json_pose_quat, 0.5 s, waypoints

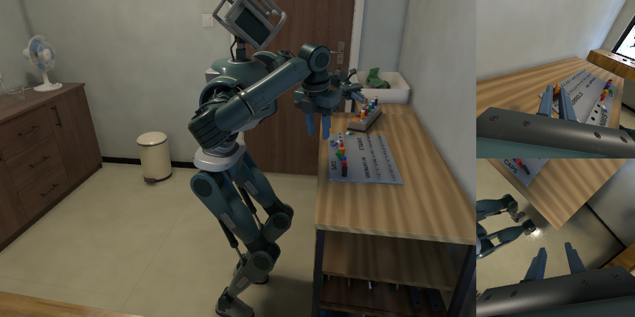R 369 -335 1112, 8 15 -98, 91 -42 1, 36. L 458 473 955, 68 -69 -26, -71 -71 1, 12. Base. Camera 488 -1220 1486, -33 83 -45, 93 35 -5
{"right": {"position": [0.369, -0.335, 1.112], "rotation": [0.045, -0.839, -0.537, -0.074], "gripper": 0.036}, "left": {"position": [0.458, 0.473, 0.955], "rotation": [0.238, 0.734, -0.299, 0.561], "gripper": 0.012}, "base": [0.000, 0.000, 0.000]}

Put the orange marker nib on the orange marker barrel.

{"left": {"position": [0.458, 0.487, 0.946], "rotation": [0.296, 0.668, -0.330, 0.598], "gripper": 0.000}}
